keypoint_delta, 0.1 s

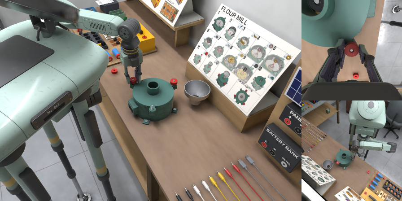R -84 726 850, 0 100 0, -91 0 -42, 32. Base. Camera 1651, 0 71 70, 100 0 0

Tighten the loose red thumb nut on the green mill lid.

R500500500472500486528500514
